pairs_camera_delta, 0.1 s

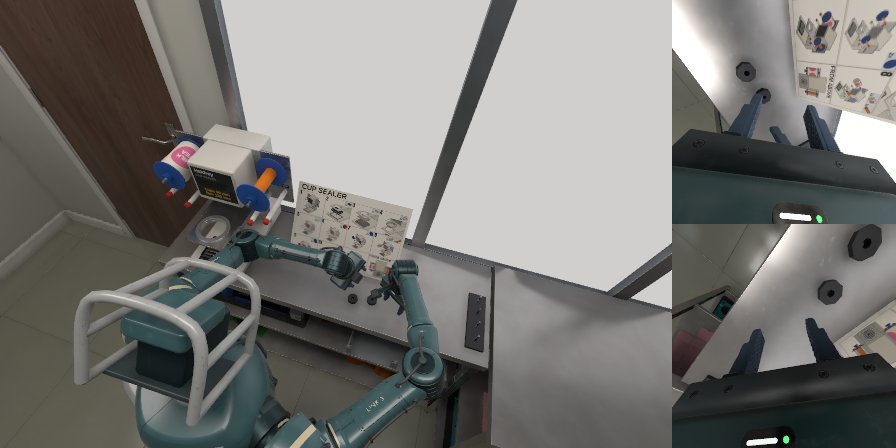R 191 267 1105, -2 65 76, -60 -62 50, 56. L 69 173 1099, 33 32 89, 60 -80 6, 56. Base. Camera 1077, 3 -64 -76

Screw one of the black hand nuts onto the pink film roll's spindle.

R: position x=+0 y=+0 z=+0 rotation rx=+0.0 ry=-0.1 rz=+0.0 | L: position x=-2 y=+19 z=+17 rotation rx=-6.3 ry=-5.7 rz=+3.2 | base forward=+0 left=+0 turn_left=+0.0
